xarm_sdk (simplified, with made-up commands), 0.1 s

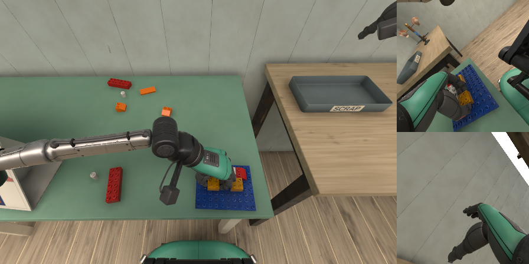R 636 -405 339, 81 -7 -58, 58 -5 82, 96, tips 15 -12 123, 21 106 124, 4 106 125, -13 107 122, -28 104 102. L 326 -43 28, -1 -1 -100, 5 100 -1, 30, tips 16 -22 124, 24 -67 126, 8 -67 125, -10 -42 56, -22 -42 51. Base. Head 0 43. Camera 161 0 491, 59 0 -81, 0 -100 0
right.set_servo_cartesian([636.4, -404.9, 339.4, 125.3, 0.2, 85.1])
right.set_gripper_position(850)
right.move_thumb(14.9, -12.0, 123.1)
right.move_index(21.1, 105.7, 124.2)
right.move_middle(3.9, 106.3, 125.3)
right.move_ring(-12.6, 106.7, 121.6)
right.move_little(-28.1, 104.4, 102.2)
left.set_servo_cartesian([326.2, -43.2, 27.8, -179.2, -0.4, 177.3])
left.set_gripper_position(263)
left.move_thumb(15.8, -22.4, 124.2)
left.move_index(23.7, -67.2, 125.6)
left.move_middle(7.9, -67.0, 125.2)
left.move_ring(-10.4, -42.5, 56.1)
left.move_little(-21.9, -41.9, 51.1)
base.move(0.0, 0.0, 0.0)
head.move(0.1, 43.1)

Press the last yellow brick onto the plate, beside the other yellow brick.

right.set_servo_cartesian([636.4, -404.9, 339.6, 125.2, 0.3, 85.1])
left.set_servo_cartesian([326.4, -42.3, 40.4, -179.2, -0.4, 177.3])
left.set_gripper_position(291)
left.move_thumb(15.8, -20.4, 124.2)
left.move_index(23.7, -68.7, 124.9)
left.move_middle(7.9, -68.9, 125.2)
left.move_ring(-10.6, -42.7, 55.8)
left.move_little(-21.4, -41.4, 51.4)
base.move(0.1, 0.0, 0.0)
head.move(0.0, 42.9)
